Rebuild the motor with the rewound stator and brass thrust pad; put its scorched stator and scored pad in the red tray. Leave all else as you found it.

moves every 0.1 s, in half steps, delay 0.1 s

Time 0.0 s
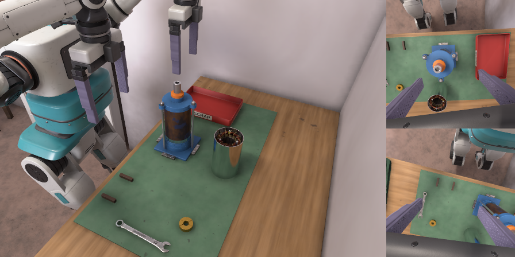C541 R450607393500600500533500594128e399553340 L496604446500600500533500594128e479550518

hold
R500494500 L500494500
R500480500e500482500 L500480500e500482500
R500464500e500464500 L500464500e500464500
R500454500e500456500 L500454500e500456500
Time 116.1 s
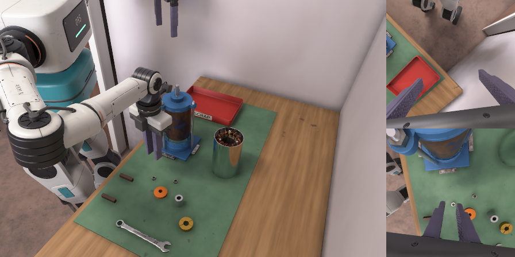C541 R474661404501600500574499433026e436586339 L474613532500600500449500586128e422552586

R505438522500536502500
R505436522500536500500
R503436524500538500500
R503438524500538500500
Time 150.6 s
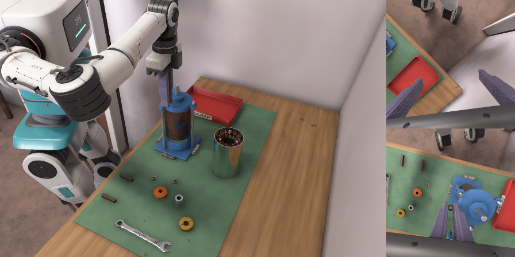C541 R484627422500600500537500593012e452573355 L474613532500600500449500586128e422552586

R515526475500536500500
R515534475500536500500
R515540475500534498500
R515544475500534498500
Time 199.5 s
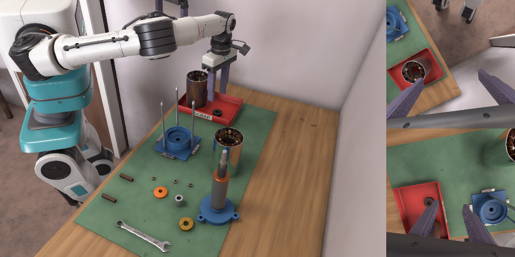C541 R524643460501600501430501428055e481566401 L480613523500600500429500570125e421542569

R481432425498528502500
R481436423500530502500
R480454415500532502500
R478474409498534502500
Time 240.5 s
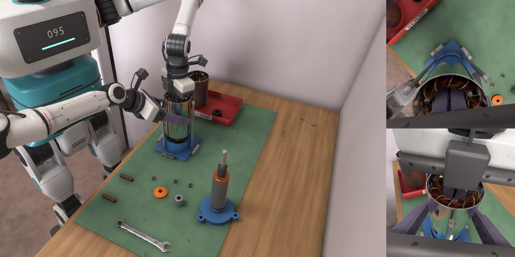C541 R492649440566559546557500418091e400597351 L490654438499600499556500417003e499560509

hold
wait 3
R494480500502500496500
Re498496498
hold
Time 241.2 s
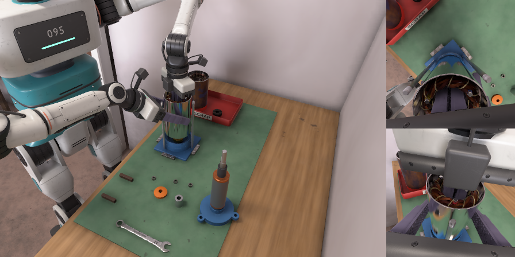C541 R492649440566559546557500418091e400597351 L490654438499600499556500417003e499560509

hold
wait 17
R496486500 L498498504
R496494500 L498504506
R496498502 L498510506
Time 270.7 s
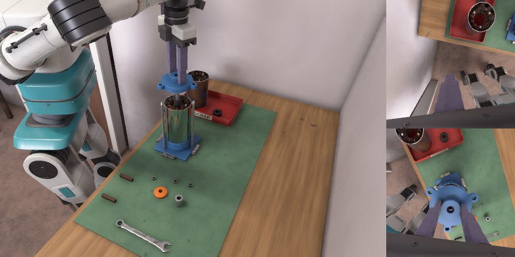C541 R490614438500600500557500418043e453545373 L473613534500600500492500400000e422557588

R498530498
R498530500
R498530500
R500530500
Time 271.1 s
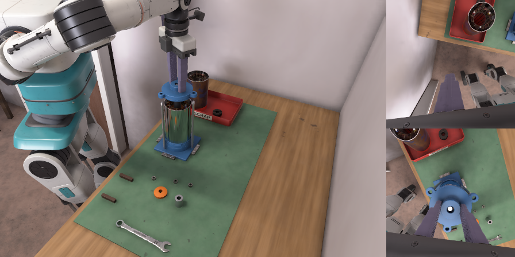C541 R490622438500600500557500418043e454548373 L473613534500600500492500400000e422557588

R500530500
R498530500e504508502
R498526500e504506502
R500514500e504506502
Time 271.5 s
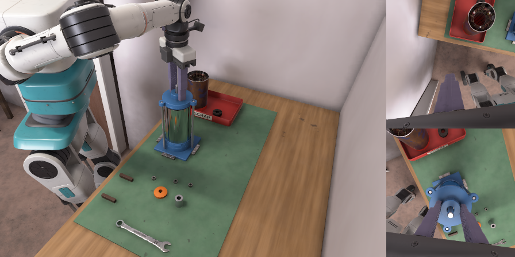C541 R490630438500600500557500418043e456551373 L473613534500600500492500400000e422557588

Re502502502
hold
hold
R500504500500500500517
hold
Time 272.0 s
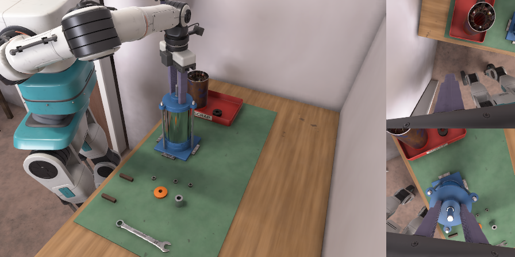C541 R491632439500600500557500418043e456552373 L473613534500600500492500400000e422557588

hold
hold
hold
R498500498
hold
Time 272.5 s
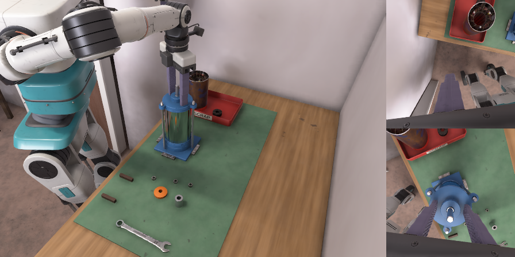C541 R491633439500600500557500418060e456553373 L473613534500600500492500400000e422557588

R500500500
hold
R500488500
R500466500
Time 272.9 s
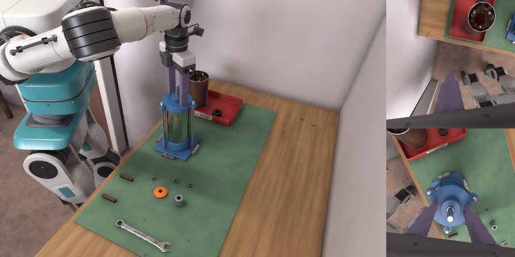C541 R490632438500600500557500418060e456552372 L473613534500600500492500400000e422557588

R500444498500498500497
R500430496500496500500
R499438488500488500500e484474497
R499460478500474500488
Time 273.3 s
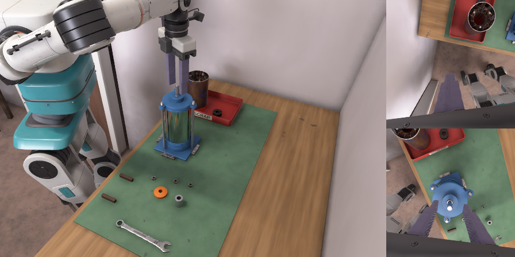C541 R490620438501600500559500419057e454549372 L473613534500600500492500400000e422557588

R501484468498466502477
R500498466498464502500
R500508466500464500493
R498514466500464500500
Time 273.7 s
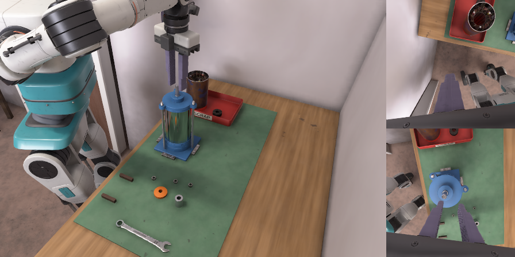C541 R490617431500600500577500437027e452548368 L473613534500600500492500400000e422557588

R498520466500464500500
R501526468500464500500
R500534466500464500500
R498540466500464500500
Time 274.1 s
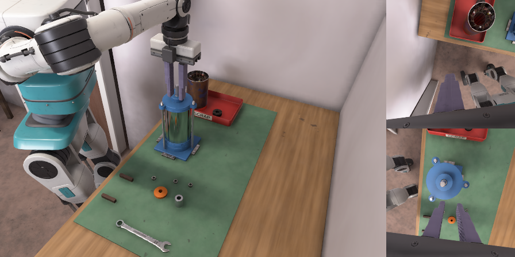C541 R490622424500600500592500461027e450553361 L473613534500600500492500400000e422557588

R498546466500464500500
R500550466500464500500
R500558466500464500500e491524478
R498564466498464500500
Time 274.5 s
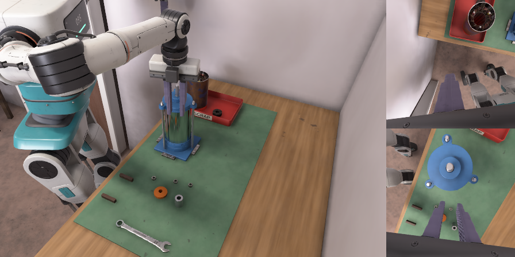C541 R490632416500600500599500487027e448559354 L473613534500600500492500400000e422557588

R499566468498464500500
R501568468500464500500
R500568466500464500500
R498568466500464500500
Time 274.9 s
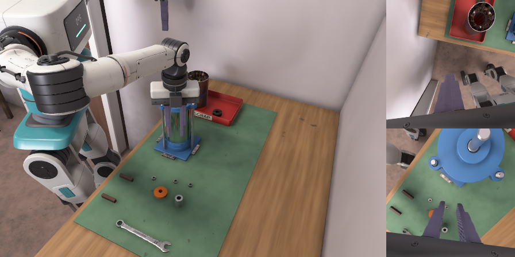C541 R490647408500600500599500515027e446566350 L473613534500600500492500400000e422557588

R498568466500464500500
R500568466500464500500
R500566466500464498500
R500566466500464498500e489522486
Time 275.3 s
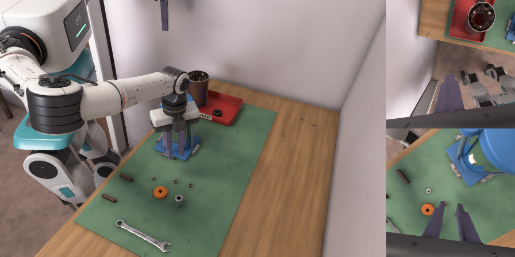C541 R490663401500600500591500542027e444574346 L473613534500600500492500400000e422557588

R501562470500466500500e496518494
R499552474500472500500
R499536482500482500500
R500514492500492500500
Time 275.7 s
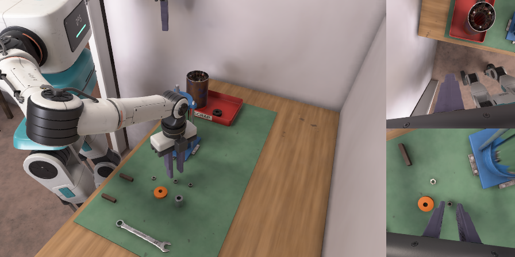C541 R490675395500600500578500562027e443579344 L473613534500600500492500400000e422557588

hold
hold
R502516500500502500497
R504534500500504500500
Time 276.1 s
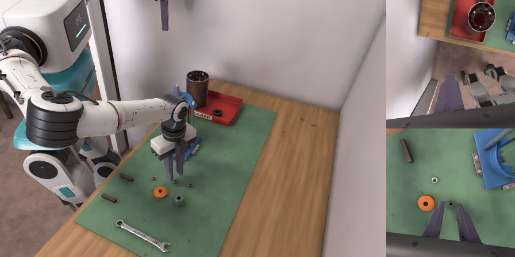C541 R490676394500600500577500564027e442579344 L473613534500600500492500400000e422557588

R502536500500504500500
R500528500
R500516500
hold
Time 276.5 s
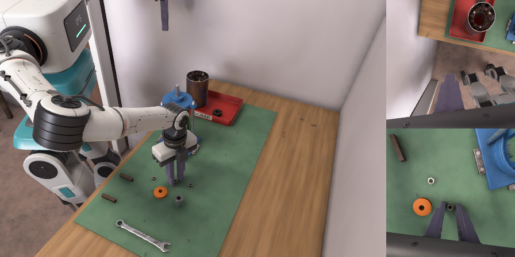C541 R490684394500600500579500562024e444583345 L473613534500600500492500400000e422557588

hold
hold
hold
hold
R500500500500500500476
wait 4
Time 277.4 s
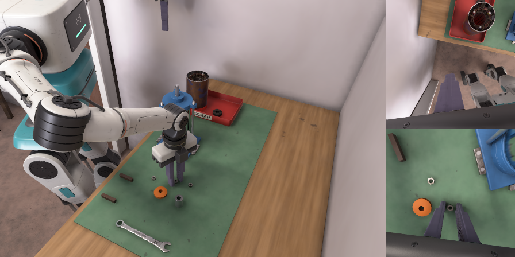C541 R490684394500600500579500562014e444583345 L473613534500600500492500400000e422557588

hold
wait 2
R502480502
R502456506500496500500
R507434520500488500500
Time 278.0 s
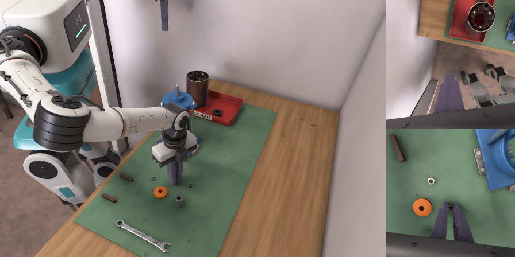C541 R491682394500600500578500562012e444582345 L473613534500600500492500400000e422557588

R512422534500482500500
R514416541500478500500e515460517
R514414543500474500500
R514414541500474500500
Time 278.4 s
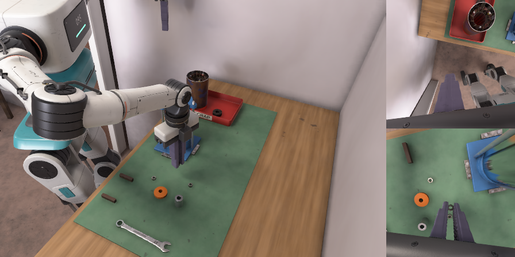C541 R493666401500600500570500571012e445575347 L473613534500600500492500400000e422557588

R516416543500476502500
R516416543500476502500
R514416543500474500500
R514416543500474500500e516460535
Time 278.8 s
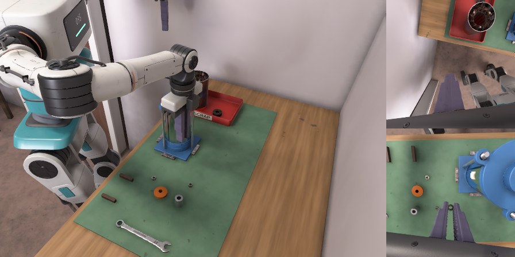C541 R496647410500600500555500584012e449568352 L473613534500600500492500400000e422557588

R516416543500474500500
R518426547500472500500
R518438553500470500500
R518452553500470500500
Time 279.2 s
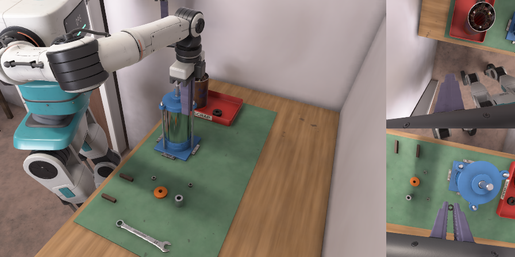C541 R499629420500600500536500593012e453560361 L473613534500600500492500400000e422557588

R516464551500470498500
R514482537500478498500
R509496524500488500500
R504502510500494500500
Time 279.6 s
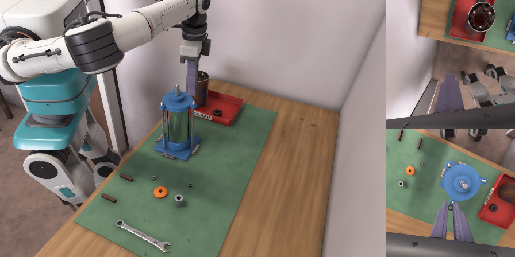C541 R503621431500600500516500599012e458557371 L473613534500600500492500400000e422557588

hold
hold
hold
R500514500
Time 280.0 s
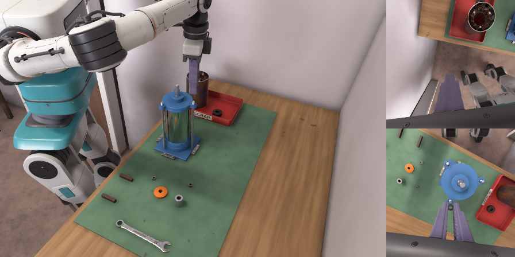C541 R503621432500600500513500599012e458557372 L473613534500600500492500400000e422557588

R500528500
R500534498
R502532498
R500526500
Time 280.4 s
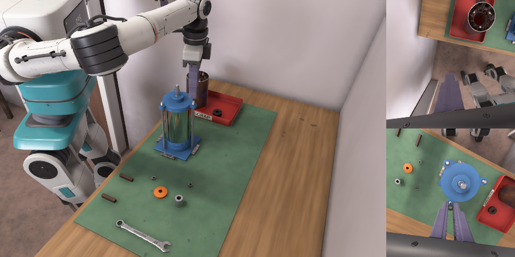C541 R503626432500600500513500599012e459560372 L473613534500600500492500400000e422557588

R500520500
R500514500
R500512500e500498500
R500508500
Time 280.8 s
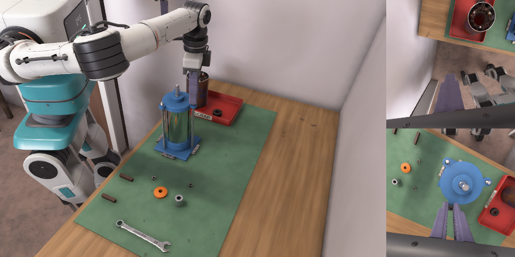C541 R503630432500600500513500599012e459562371 L473613534500600500492500400000e422557588

hold
hold
R500502500500546500500
R500502500500594500500
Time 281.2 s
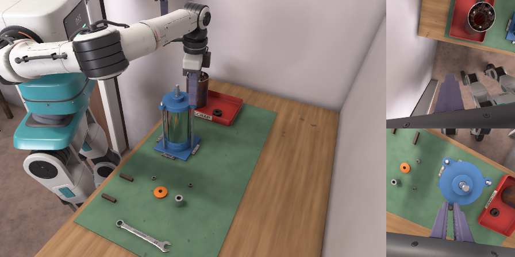C541 R503631432500600500513500599012e459561371 L473613534500600500492500400000e422557588

R500502500500610500500
R500502498500610500500e496482504
R500502498500610500500
R500502498500610500500
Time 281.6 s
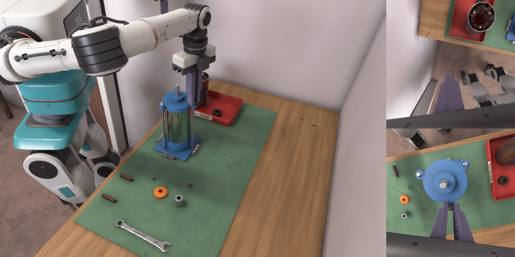C541 R503631432500600500578500562012e459559372 L473613534500600500492500400000e422557588

R500502498500610500500
R500502498500610500500e494482506
R500502498500610500500
R500502498500610500500
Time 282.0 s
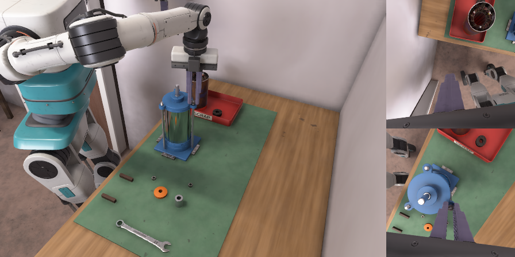C541 R503631432500600500599500483012e458555373 L473613534500600500492500400000e422557588

R500502498500608500500
R498502498500608500500e494478510
R498502498500610500500
R498502498498610500500
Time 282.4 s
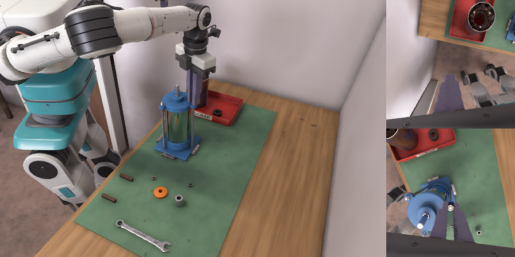C541 R503631432500600500554500416012e457551374 L473613534500600500492500400000e422557588

R498502500498610500500
R498502500500610500500e493476514
R498502500500610500500
R498502500500610500500
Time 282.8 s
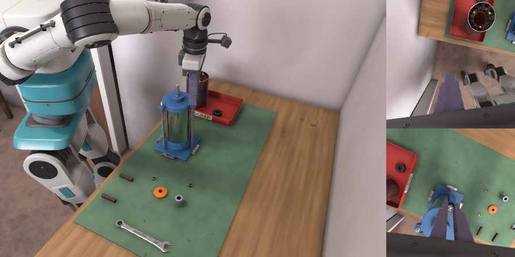C541 R504631432500600500473500404012e455547377 L473613534500600500492500400000e422557588

R498502500500610500500e500494506
R498502500500610502500
R498502500500610502500e502502500
R498502500500602500510
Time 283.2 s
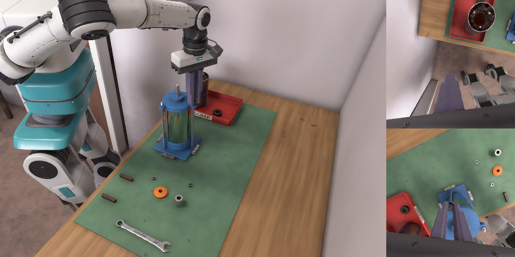C541 R503631432500600500410500456012e454544379 L473613534500600500492500400000e422557588

R500502500500562500500
R500502500500522502500
hold
hold
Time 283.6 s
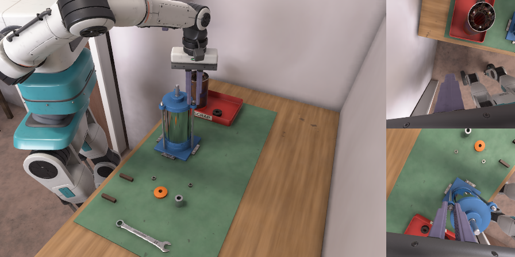C541 R503631432500600500400500504022e454543379 L473613534500600500492500400000e422557588

hold
R500500502500492500500
R500500502500454500500
R500500500500414500500
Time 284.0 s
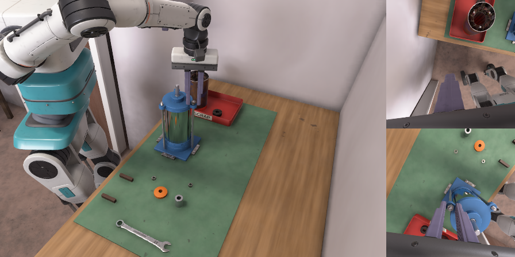C541 R503632432500600500400500501022e454544379 L473613534500600500492500400000e422557588

R500500500500398500500
R500500500500396500500
R500500500500394500500
R500500500502394500500
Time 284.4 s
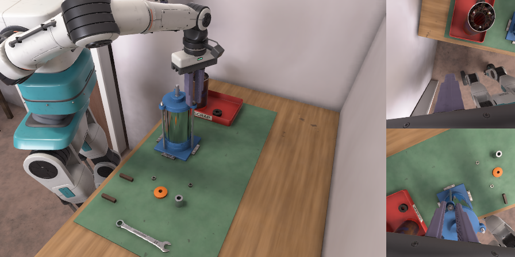C541 R503632432500600500424499435022e456548376 L473613534500600500492500400000e422557588

R500500500500394500500e502514490
R500500500500394500500
R500500500500394500500
R500500500500396500500
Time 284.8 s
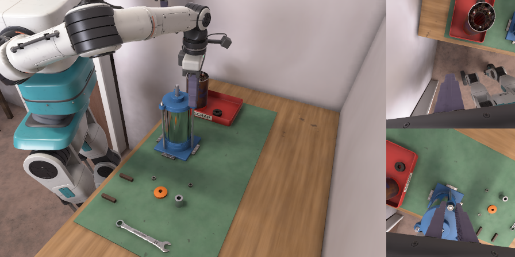C541 R503632432500600500494500400022e457552374 L473613534500600500492500400000e422557588

R500500500500396500500
R500500500500394500500e504512496
R500500500500394500500
R500500500500394500500
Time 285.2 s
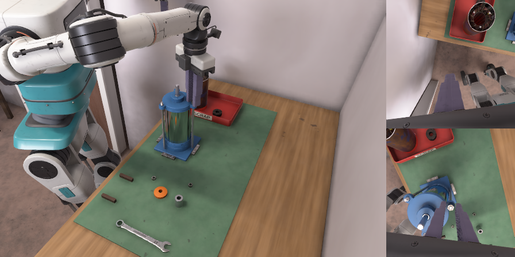C541 R503632432500600499568499427022e458556373 L473613534500600500492500400000e422557588

R500502500500394500500
R500500500500396502500
R500500500500396502500e502510498
R500500500500394500500
